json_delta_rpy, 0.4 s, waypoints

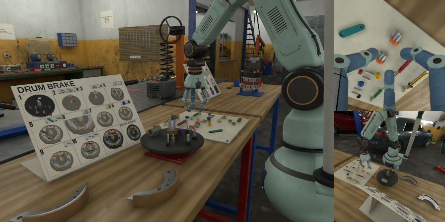R 402 -145 107, 0 0 -100, 100 6 0, 40, tips 0 -28 147, 24 14 147, -24 14 147. Base. Camera -9 787 355, 49 -83 -25, -86 -51 -1

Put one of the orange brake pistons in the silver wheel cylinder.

{"arm": {"position": {"x": 9.6, "y": -62.3, "z": -27.2}, "rotation": {"roll": -0.3, "pitch": -0.3, "yaw": -28.3}, "grip": 0.27, "thumb": {"thumb_x": 0.0, "thumb_y": 0.1, "thumb_z": 0.0}, "index": {"index_x": -0.5, "index_y": 0.1, "index_z": 0.3}, "middle": {"middle_x": -0.2, "middle_y": 0.2, "middle_z": 0.1}}, "base": {"forward": 0.1, "left": 0.0, "turn_left": 0.0}}
